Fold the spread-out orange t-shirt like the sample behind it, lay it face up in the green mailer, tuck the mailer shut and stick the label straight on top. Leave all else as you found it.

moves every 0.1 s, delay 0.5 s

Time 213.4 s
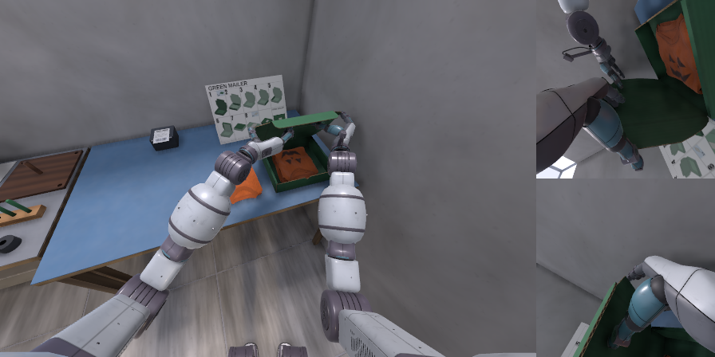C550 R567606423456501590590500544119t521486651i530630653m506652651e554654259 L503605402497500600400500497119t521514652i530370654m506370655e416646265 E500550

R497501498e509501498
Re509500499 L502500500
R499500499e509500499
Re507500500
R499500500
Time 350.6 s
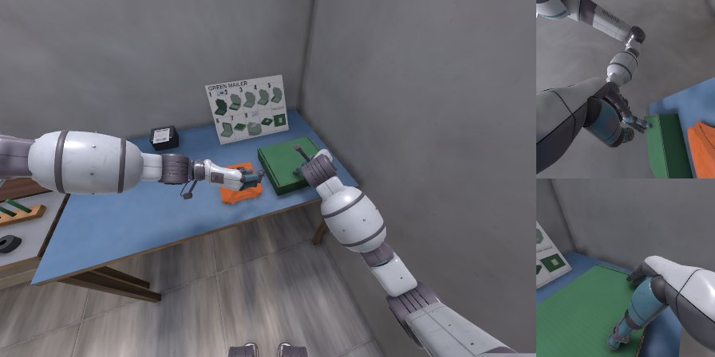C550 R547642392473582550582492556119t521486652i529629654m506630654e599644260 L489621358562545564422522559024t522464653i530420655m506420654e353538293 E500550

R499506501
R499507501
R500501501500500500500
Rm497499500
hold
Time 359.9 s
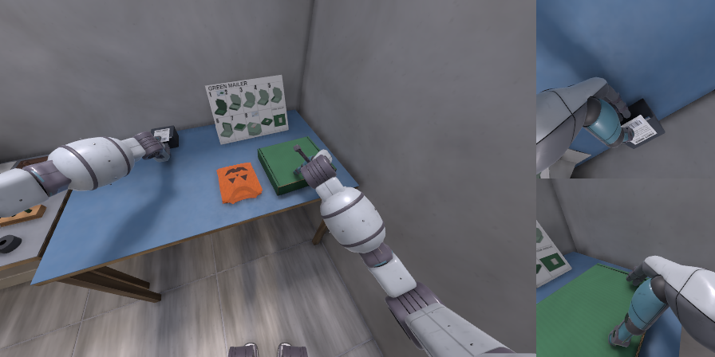C550 R547643392473582550582492557119t522490652i529629654m506630655e598645260 L366646434470510595497401510024t522464653i530420655m506419654e355574287 E500550

hold
hold
hold
Rm500499501
hold
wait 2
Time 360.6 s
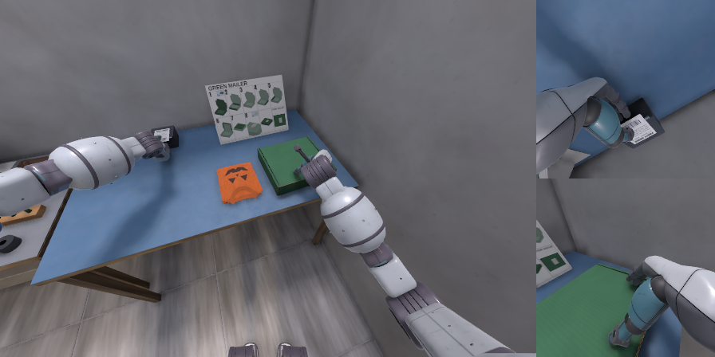C550 R547643392473582550582492557119t522490652i529629654m506630654e599645260 L366646434470510595497401510024t522464653i530420655m506419654e355574287 E500550

hold
hold
hold
hold
Rt499501500
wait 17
L499501501t500498500i500503500m500502500
L499501503t500495500i500506500m500505500
L499501503i500506500
L500501503t500496500i500506500m500505500
L499501502t500496500i500506500m500505500
Lt500496500i500506500m500505500
Lt500496500i500507500m500505500
Lt500496500i500506499m500505500
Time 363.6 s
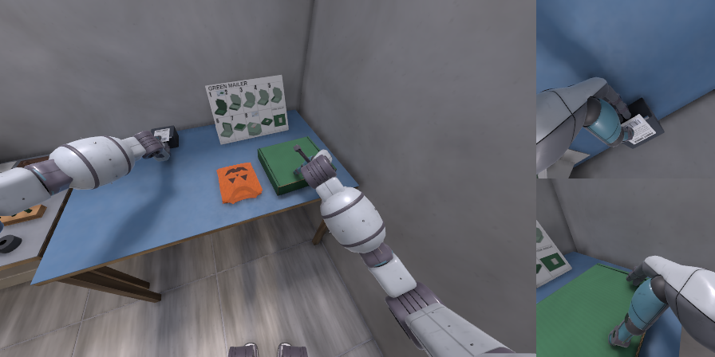C550 R547643392473582550582492557119t522490651i529629654m506630654e598645260 L366646435470510595497401510016t522461653i530425655m506423654e355574288 E500550

Lt500496500m500505500
Lt499496500m500505500
Lt500498499m500500499
Lt500494498i500505498m500501499
Lt501489496i500509497m500502498
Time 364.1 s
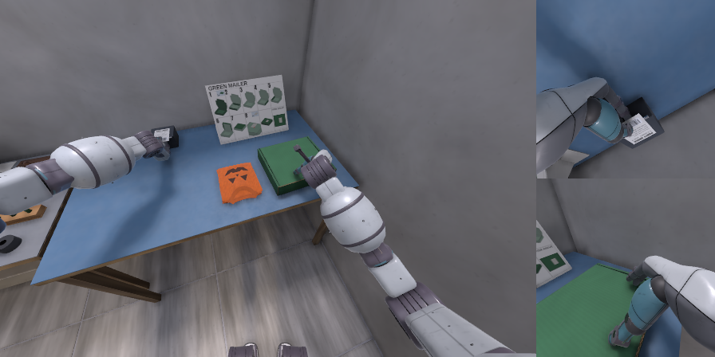C550 R547643392473582550582492557119t522490651i529629654m506630654e598645260 L366646436470510595497401510001t522455653i530435655m506432655e356574288 E500550

Lt501488496i500510497
Lt501488496m500503499
Rt498501501 Li499510496
Lt501487496
Li499510496
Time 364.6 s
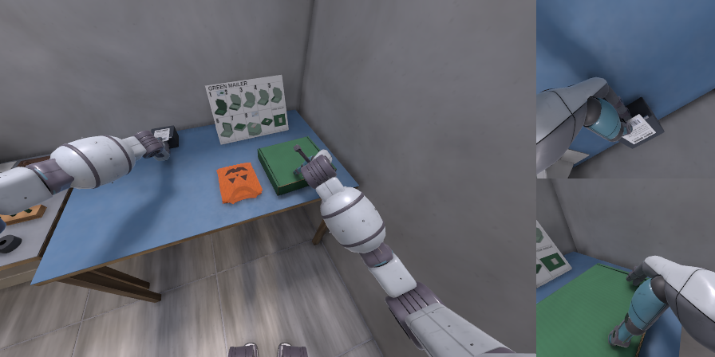C550 R547643392473582550582492557119t522490651i529629654m506630654e598645260 L366646436470510595497401510000t522452653i530436654m506435653e356574288 E500550

Rt498501500m499500500
hold
hold
hold
hold
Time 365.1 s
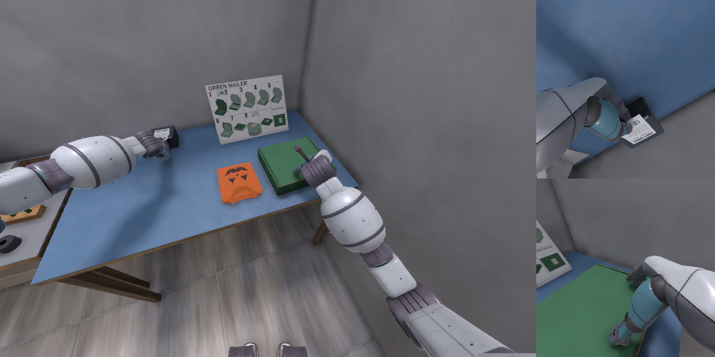C550 R547643392473582550582492557118t522491652i529629654m506630655e598645260 L366646436470510595497401510000t522452653i530436654m506436653e356574288 E500550

Rt499502500
hold
Rt499502501
Rt499502501
hold
Rt498500499
hold
Rt498500500
Rt499502501m500499501
hold
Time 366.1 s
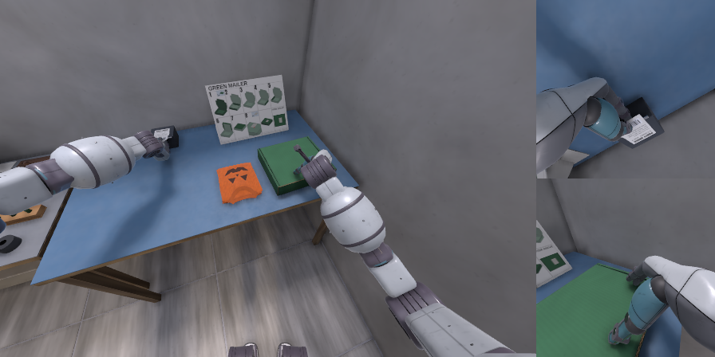C550 R547643392473582550582492557118t522492653i529629654m506631654e598645260 L366646436470510595497401510000t522452653i530436655m506436653e356574288 E500550

hold
Rm500499500
R500502501t498501500
Rt498500499
hold
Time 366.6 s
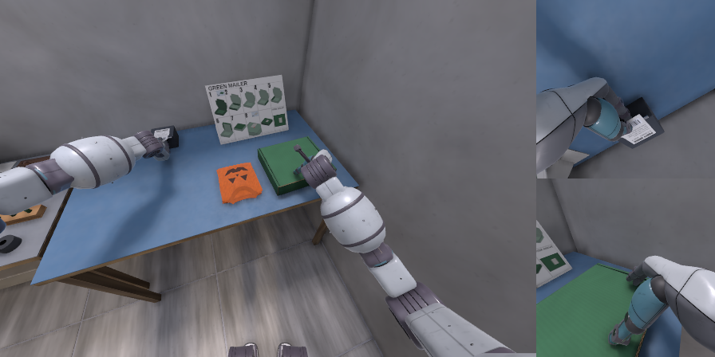C550 R547643392473582550582492557118t522491653i529629654m506630655e598645260 L366646436470510595497401510000t522452653i530436655m506436653e356574288 E500550

Rt498501500
Rt498502501
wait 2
Rm499500500
Rt498501499
Rt498500499 L500500500
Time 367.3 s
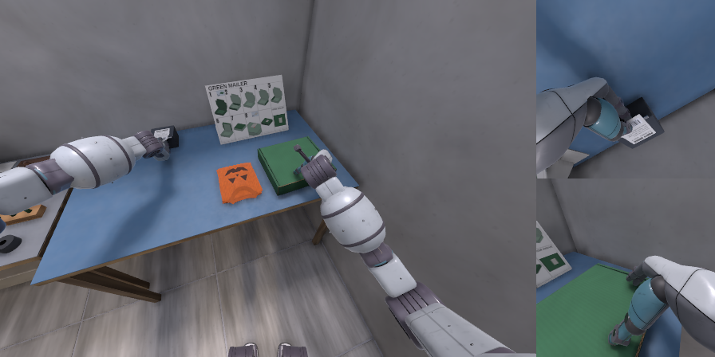C550 R547643392473582550582492557118t522491652i529629654m506630655e598645260 L366646436470510595497401510000t522452653i530436655m506436653e356574288 E500550

Rt499501500 L500499500
Rt499501500 L501497499
L501496498
L501495497
L501495497499500500500
L502494497
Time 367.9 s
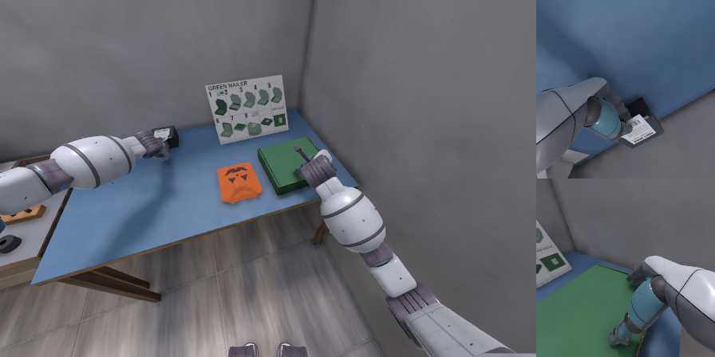C550 R547643392473582550582492557118t522491652i529629654m506630654e598645260 L366646435470510595497401510000t522452653i530436655m506436653e356574288 E500550

L502495497t502488496m501504498
L501495497498500499500
Rm500501500 L500495497t504493498i500505498
L501495497
L502497496499500500500t505492498
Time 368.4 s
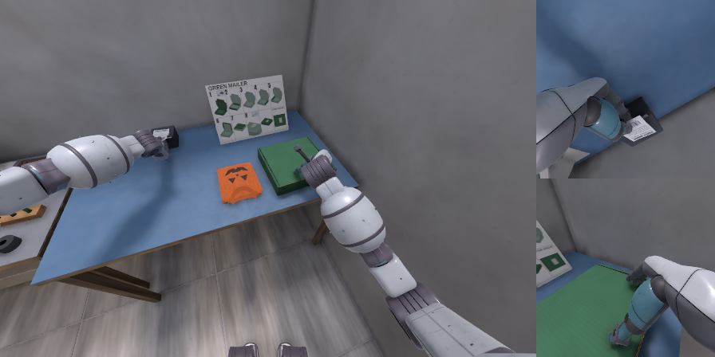C550 R547643392473582550582492557118t522491652i529629654m506630654e599645260 L366643434470511595497401511000t520451653i530437654m505434654e354572287 E500550

L502496497498500500500
L501495497
L501495497498500499500
L501496496
L502496496
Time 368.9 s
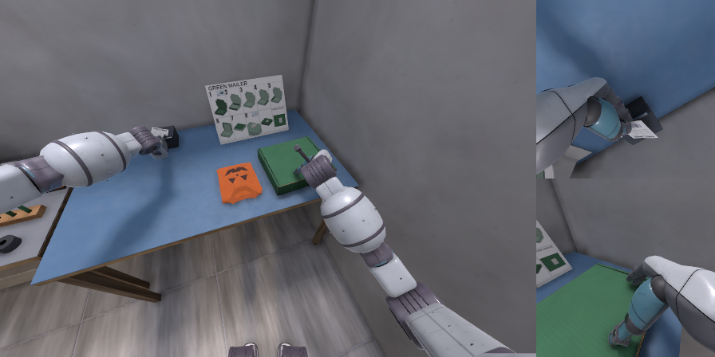C550 R547643392473582550582492557119t522491652i529629654m506630654e599645260 L367641432470513595496401512000t520451653i530438654m506434654e353571285 E500550

L501497497499500500500
L501497498
L500497499499500500500t505492498i499505498
Rm499500500
hold
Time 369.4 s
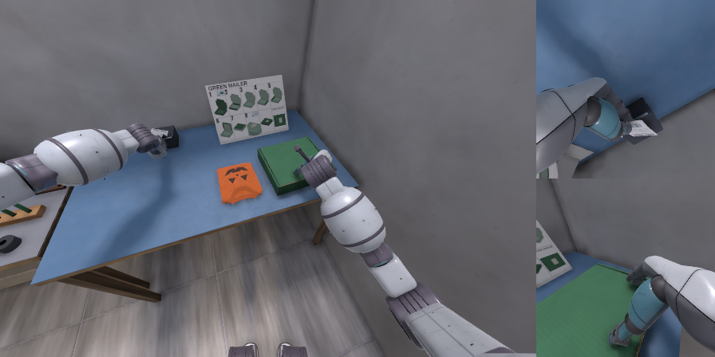C550 R547643392473582550582492557119t522491652i529629654m506631654e599645260 L368639430470516594495401515000t521451653i530438654m506434654e352569284 E500550

hold
hold
hold
Rm500499500
hold
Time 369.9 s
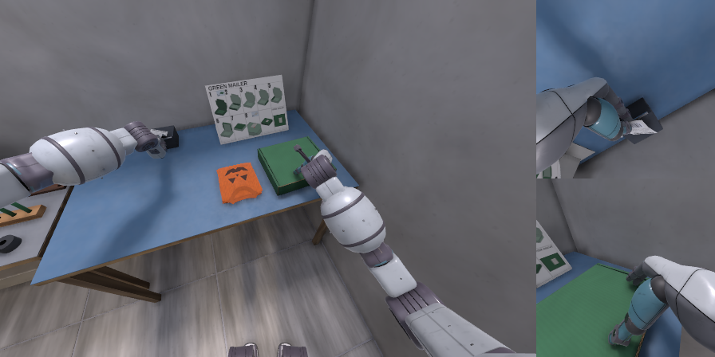C550 R547643392473582550582492557119t522491652i529629654m506631654e599645260 L368637429470517594495401516000t521452653i530438654m506434654e351568284 E500550

hold
hold
L500500500
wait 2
Lt506492497
hold
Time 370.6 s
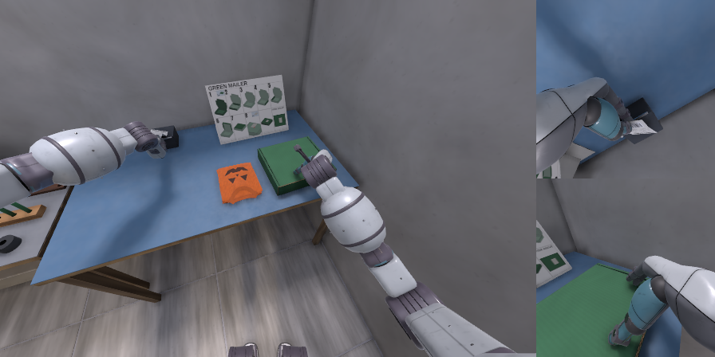C550 R547643392473582550582492557119t522491652i529629654m506630654e599645260 L368638429470517594495401516000t521452653i530438654m506434654e351568284 E500550

hold
Rt498501500
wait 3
Rm499499501
hold
hold
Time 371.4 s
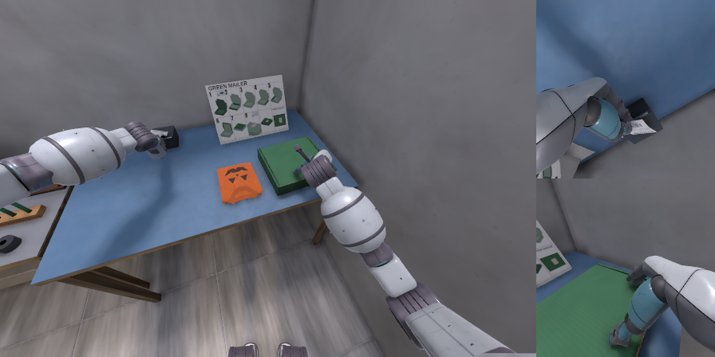C550 R547643392473582550582492557119t522491652i529629654m506630654e599645260 L368638429470517594495401516000t522452653i530438654m506435654e351568284 E500550

hold
hold
hold
hold
Rm499499500
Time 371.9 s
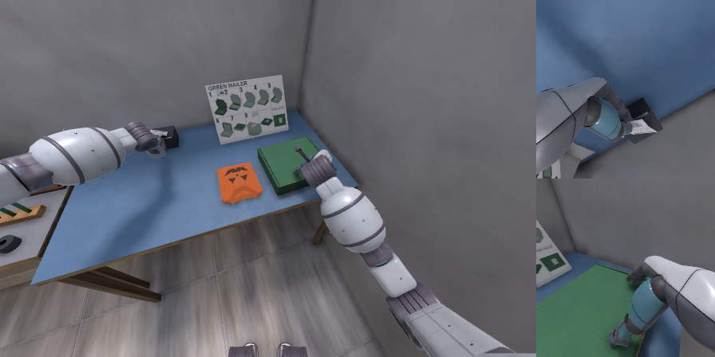C550 R547643392473582550582492557119t522491652i529629654m506630655e599645260 L368638429470517594495401516000t522452653i530438654m506436653e351568284 E500550

hold
hold
hold
hold
Rm499500499
Rt499501500
hold
hold
hold
Rm500499501
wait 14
Rm500500501
hold
hold
hold
hold
hold
Rm500500499
hold
hold
hold
hold
hold
hold
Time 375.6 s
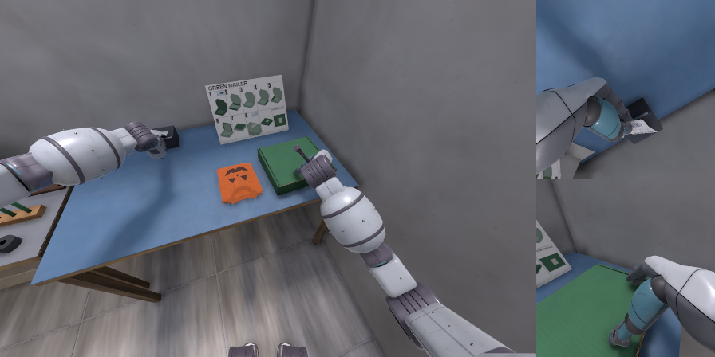C550 R547643392473582550582492557119t522491652i529629654m506630654e598645260 L368638429470517594495401516000t522452653i530438654m506436653e351568284 E500550

hold
Rm499499501
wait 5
Li500504499
hold
hold
hold
hold
R500499500t499511503i500495501m500498500 L501499499
R500495500t499513502i500491501m500494500 L501497498i499506498
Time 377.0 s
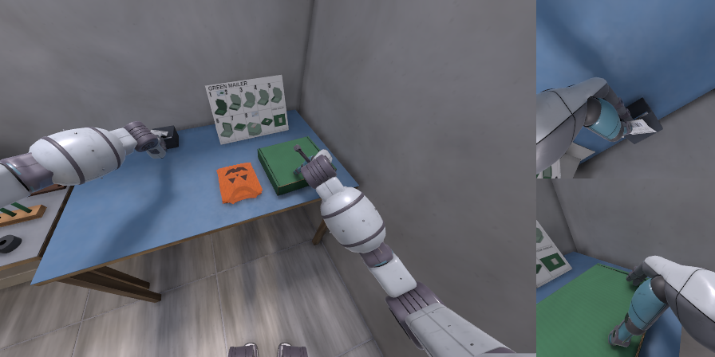C550 R547643392473582550582492557119t522491652i529629654m506630655e599645260 L368638429470517594495401516000t523452653i530437655m506436653e351568284 E500550

R500488501t499515502i500489501m500491500 L501494497
R500481501t500510500i500490500m500490500 L501491497
R500477500t500508500i500490500m500489500 L501490495
R500476500t500507500i500490500m500489500e501494512 L501490494
R500475501t500508500i501489500m500489500e502494513 L502490494
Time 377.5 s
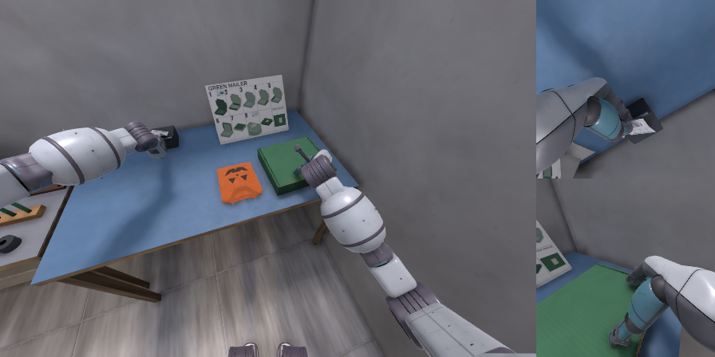C550 R547642392473582550582492557107t521498654i529624655m506628655e598644260 L368637429470517594495401516000t523452653i530437655m506436653e351568283 E500550

R500476501t500508500i501489500m500489500e501494513 L502490494
R500477500t500507500i500489500m500489500e499495513 L502490493
R500476500t500507500i500489500m500489500e499494513 L502490493
R500477500t500507500i500489500m500489500e499494513 L502490493
R500478501t500508500i500489500m500489500e498494512 L503492494
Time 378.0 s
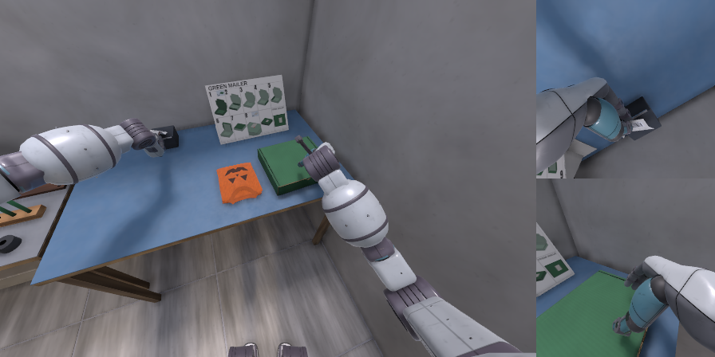C550 R547631392473582550582492557076t521512654i530607655m506611655e599642265 L369632426470517594495401516000t523452653i530437655m506436653e349566281 E500550

R500484501t500509500i500489500m500489500e498496510 L501494495t503492498
R500489500t500510500i500489500m500489500e499497507 L502496497
R500495500t500511500i500489500m500489500
Rt500511500i500489500m500489500
Rt500512500i500494500m500489500
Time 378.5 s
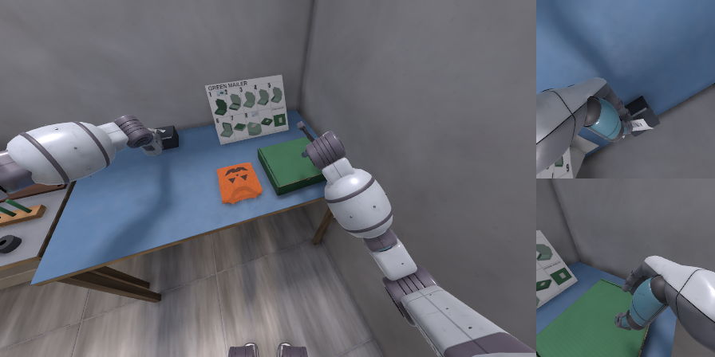C550 R547619392473582550582492557045t521525654i530588655m506592655e598640271 L370627423470517594495401516000t523452653i530437655m506436653e347564278 E500550

Rt500506499i500495499m500494499
Rt500505499m500495499
Rt501509497i500493498m500497499
R500501501499499500500t500501500i499500500m500501500
R500502502498498499500t500506498i500496499m500498499
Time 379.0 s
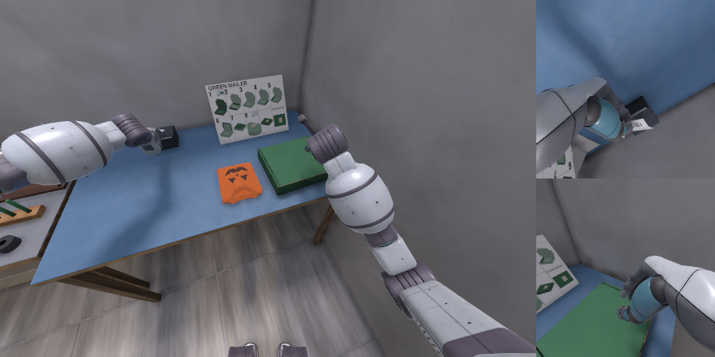C550 R547617392473582550582492557015t521539654i530574655m506576655e598639272 L370626422470517594495401516000t523452653i530437655m506436653e346563278 E500550

R500504503497497498500t501510497i500494498m500496499e499498503
R498506504496495496500e498498504
R498506505495493495500t499495502i500504501m500501501e498498506
R498507507494491494500e499496508
R498508508492489494500e499495509
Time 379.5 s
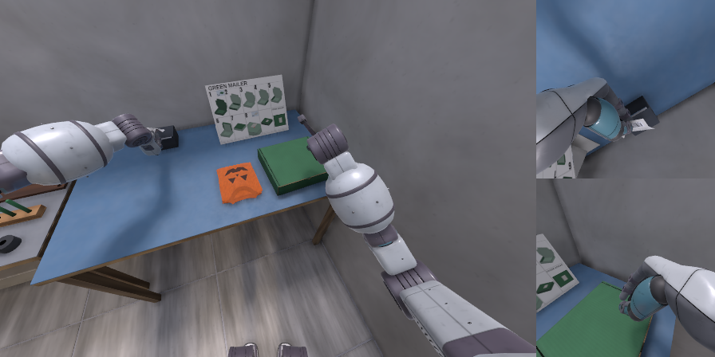C550 R547617392473583549581493558004t522547652i529569654m506573654e598639273 L370626422470517594495401516000t523452653i530437655m506436653e346563278 E500550

R498508509492487493500i500502501e498494511
R498510509491486492500e498494511
R497510509491484492500e498494512
R497508510490482492500e498491514
R498510509490481492500e498491514
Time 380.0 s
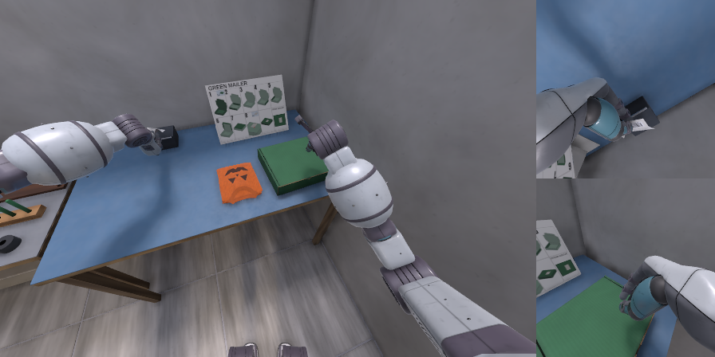C550 R546621395475590535571492570005t521546653i530571654m506571654e597637276 L370626422470517594495401516000t523452653i530437655m506436653e346563278 E500550

R498508510490479492500e498490516
R498507509490477492500e498490516
R499505510491476492500e497489517
R499504510492475493500e497489517
R499503510492473493500e497488517
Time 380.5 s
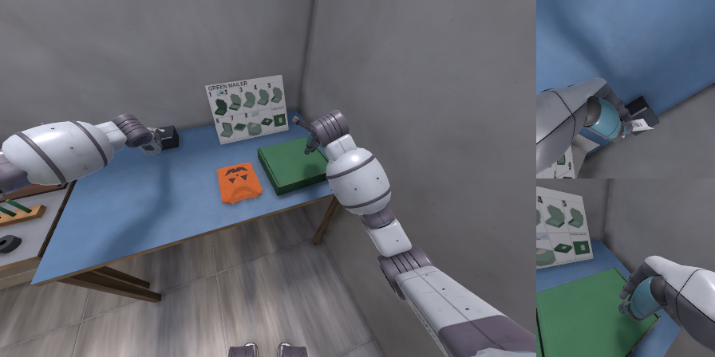C550 R545626399481597515549496587006t521545653i530572655m506571654e596633283 L370627422470517594495401516000t523452653i530437655m506436653e346563278 E500550

R499501510493472494500e497487518
R499498511494471495500e497486518
R499498510495471496500e497486517 Lt502492498i499507497m500501499
R499497510496470497500e497486517
R499496511498470498500e496486516
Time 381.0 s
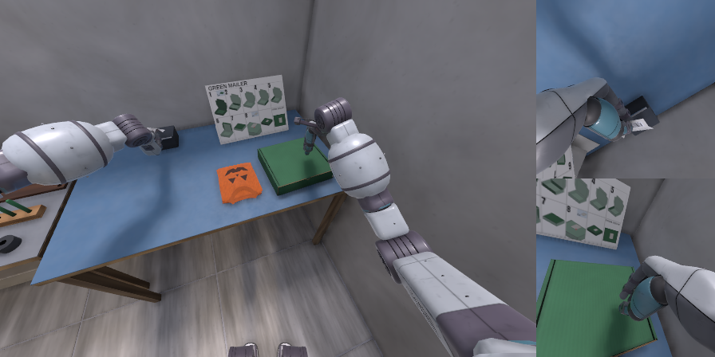C550 R545629402493600493509507599006t521545653i530572655m506571654e595628291 L370627422470517594495402517000t523452653i530437655m506436653e346563278 E500550

R498496511499470499500e496486516
R497495511500470500500e496486515
R497493511501470500500e496485515
R496494510502471501500e495486514
R496492511504473502500e495486514
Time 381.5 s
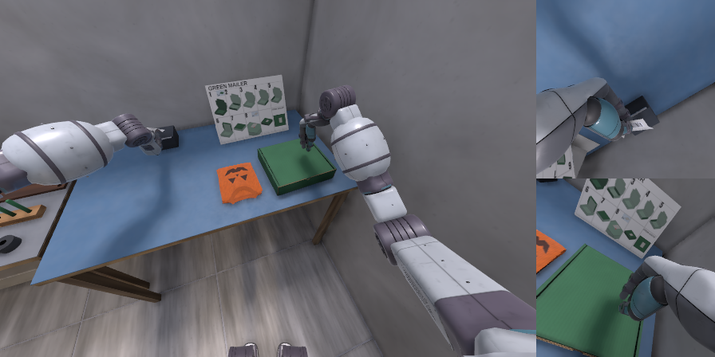C550 R545628407507599486460516590006t521545653i530572655m506571654e593621300 L370626422470517594495402517000t522451653i529437655m506436653e346563278 E500550

R496493511504474503500e496487513
R496492511505475503500e496487512
R495491511506476503500
R495491511507478504500
R495492510507480504500
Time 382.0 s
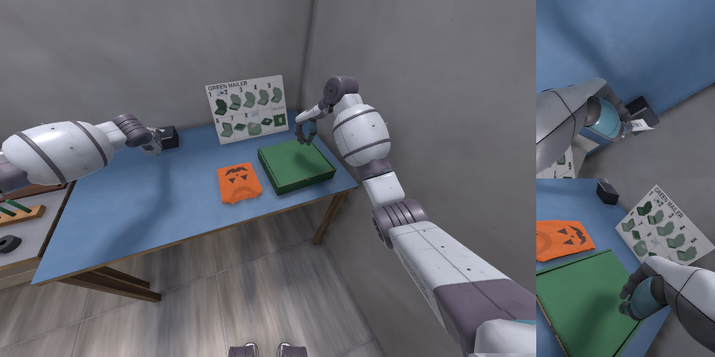C550 R543625414512599495418513556006t521545653i530572655m506571654e591613308 L370627422470517594495401516000t522451653i529437655m506436653e346563278 E500550

R495492509506482504500
R495491509506483504500
R495491508506485504500
R496493507506487504500
R496493506505490504500
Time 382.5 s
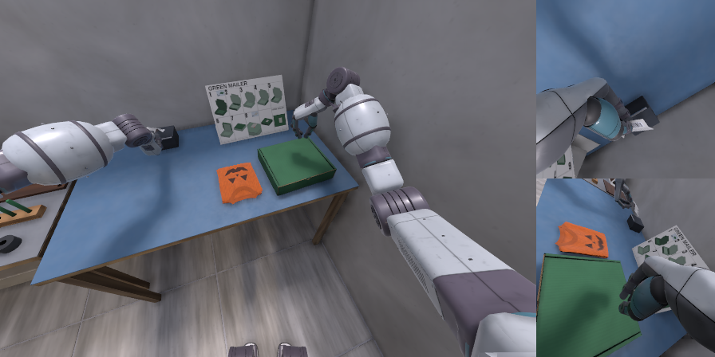C550 R541621419507599508403504524006t521545653i530572655m506571654e589607313 L370627422470517594495401516000t522451653i529437655m506436653e346563278 E500550

R497494506505492503500
R498496504504493502500
R499497503503495501500
R499498502501497501500
hold
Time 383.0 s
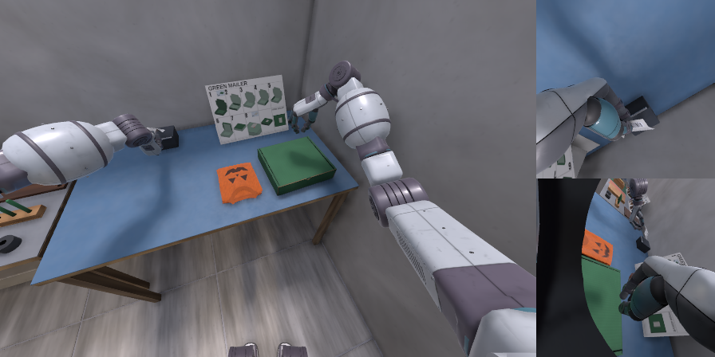C550 R538617424496598519400497499006t521545653i530572655m506571654e587603317 L370627422470517594495401516000t522451653i529437655m506436653e346563278 E500550

hold
hold
Re506498500
Re516492500
Re524487499
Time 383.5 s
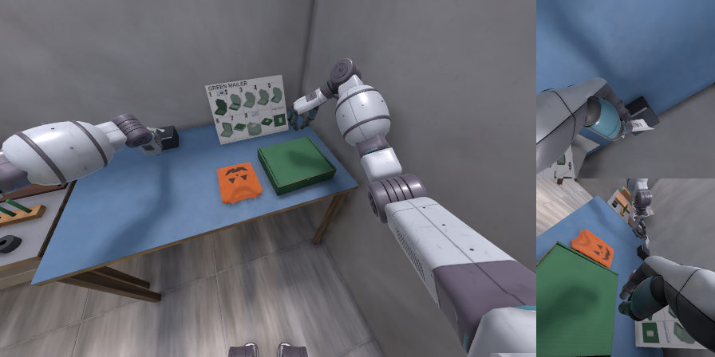C550 R537615425492597523401494491006t521545653i530572655m506571654e586601318 L370627422470517594495401516000t522451653i529437655m506436653e346563278 E500550

R501499500e526483499 L500499500
Re525482499
Re524481500
Re523481500
R501500500e522480500
Re517483500
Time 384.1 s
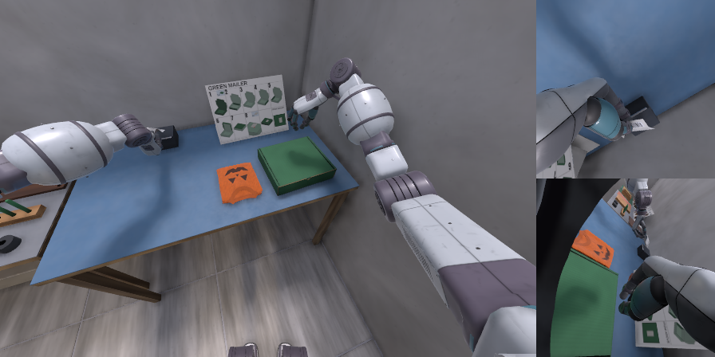C550 R537615425493597523400495492006t521545653i530572655m506571654e594597318 L370626422470517594495401516000t522451653i529437655m506436653e346563278 E500550

hold
hold
hold
hold
hold
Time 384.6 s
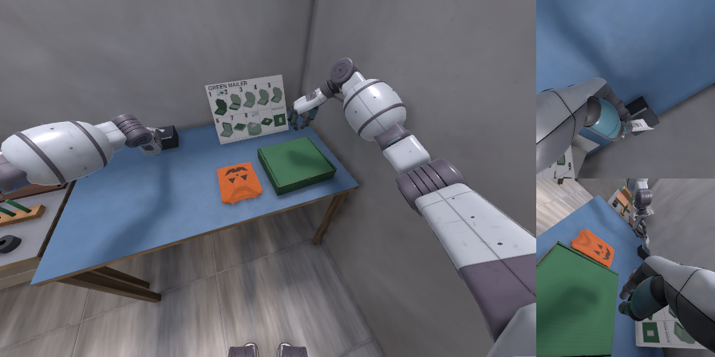C550 R537615425493597522400495491006t521545653i530572655m506571654e605587318 L370626422470517594495401516000t522451653i529437655m506436653e346563278 E500550

L501499499
L501499498t501493498m500501500
R500500500501500500500 L503498497
L504498495500500499500
L507496494
L508495492499499499500e498494498
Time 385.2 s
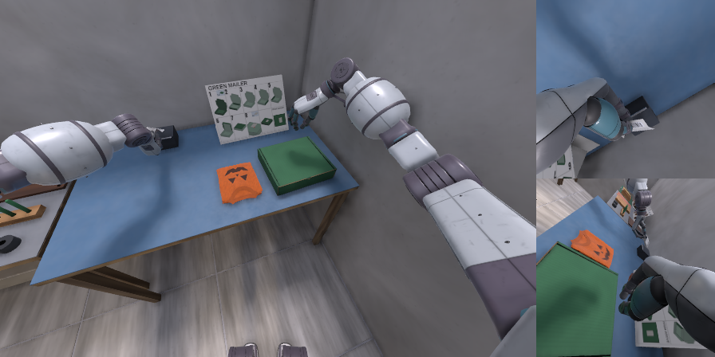C550 R537615425492597522401494491006t521545653i530572655m506571654e605586318 L370626422470517594495401516000t522451653i529437655m506436653e346563277 E500550

L510494491499499499500
L511494489499499499500
L513494488499499498500
L516492487
L518490486499499498500
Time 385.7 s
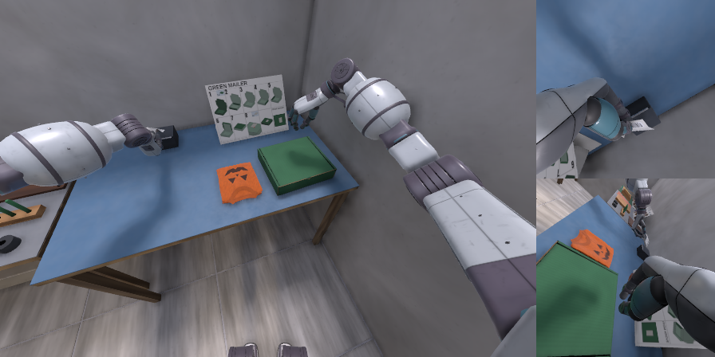C550 R537615425492597523401494491006t521545653i530572655m506571654e606587318 L372625420471517594494402516000t522451653i529437655m506436653e345562276 E500550

L520490485499499498500
L523489485499499498500t502492498i500508497
L525489484499499497500t502491497i500509496m500502499
L527489483498499497500t502492497i500508496
L527489483498498497500t502491497
